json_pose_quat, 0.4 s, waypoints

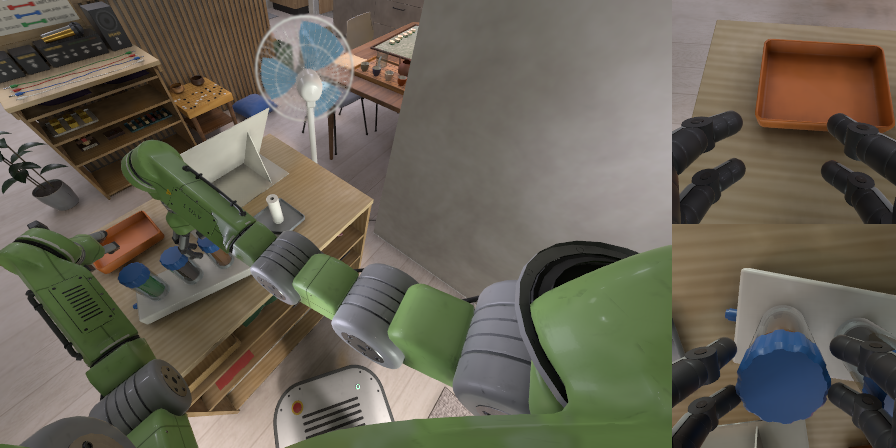R 533 201 152, -1 0 -100, -43 90 1, 61, tips 19 -38 147, 18 38 146, -18 39 146, -18 -39 146. L 577 495 148, 55 37 -75, 56 -83 0, 55, tips 18 36 147, 18 -36 147, -18 -35 147, -18 35 147. Base. Camera 104 -18 713, 56 -17 -81, -28 -96 0
{"right": {"position": [0.533, 0.201, 0.152], "rotation": [0.004, 0.223, -0.975, -0.002], "gripper": 0.061, "thumb": [0.019, -0.038, 0.147], "index": [0.018, 0.038, 0.146], "middle": [-0.018, 0.039, 0.146], "ring": [-0.018, -0.039, 0.146]}, "left": {"position": [0.577, 0.495, 0.148], "rotation": [0.104, -0.895, -0.275, -0.337], "gripper": 0.055, "thumb": [0.018, 0.036, 0.147], "index": [0.018, -0.036, 0.147], "middle": [-0.018, -0.035, 0.147], "ring": [-0.018, 0.035, 0.147]}, "base": [0.000, 0.000, 0.000]}

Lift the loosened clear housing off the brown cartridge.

{"right": {"position": [0.533, 0.202, 0.153], "rotation": [0.004, -0.182, -0.983, -0.001], "index": [0.018, 0.039, 0.146], "middle": [-0.018, 0.040, 0.146]}, "left": {"gripper": 0.056, "thumb": [0.018, 0.036, 0.146]}}
